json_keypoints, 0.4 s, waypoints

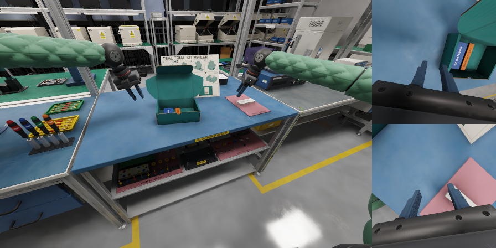R 838 -439 113, 16 28 -95, 91 -42 3, 59. L 789 147 150, 14 -26 -96, -1 -97 26, 30. Base. Head -8 38. Camera 147 -14 456, 77 -11 -62, -14 -99 0
{"right": {"points": [818.4, -473.0, 226.1, 802.3, -422.6, 111.3, 874.0, -456.0, 113.9]}, "left": {"points": [772.4, 178.7, 264.5, 788.4, 123.1, 156.4, 788.9, 171.8, 143.2]}, "base": [0.0, 0.0, 0.000], "head": [-0.139, 0.663]}

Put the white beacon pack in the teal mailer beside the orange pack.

{"right": {"points": [878.6, -579.9, 211.9, 837.8, -542.0, 98.5, 916.8, -537.1, 99.3]}, "left": {"points": [771.7, 178.1, 264.6, 788.4, 123.1, 156.3, 789.0, 171.9, 143.3]}, "base": [-0.1, -0.1, -0.001]}
